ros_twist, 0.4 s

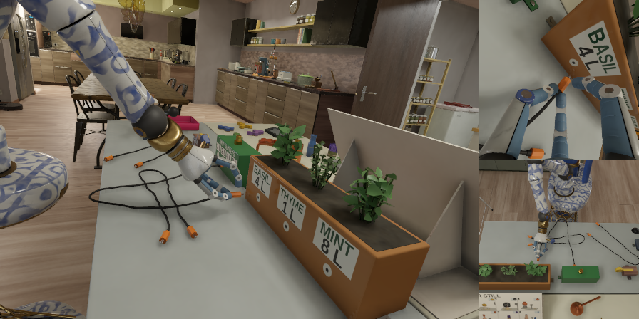R 631 -75 65, 74 0 -67, 33 -87 37, 19, tips 0 -10 147, 28 16 146, -7 8 146. Base. Camera 487 -693 376, 24 91 -33, 97 -22 11

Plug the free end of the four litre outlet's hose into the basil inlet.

twist: {linear: {x: 0.034, y: 0.001, z: -0.023}, angular: {x: 0.00, y: -0.01, z: 0.19}}
gripper: {position: 0.004}
thumb: {thumb_x: 0.000, thumb_y: 0.000, thumb_z: 0.000}
index: {index_x: 0.000, index_y: 0.000, index_z: 0.000}
middle: {middle_x: 0.000, middle_y: 0.000, middle_z: 0.000}
cmd_vel: {linear: {x: 0.000, y: 0.000}, angular: {z: 0.000}}
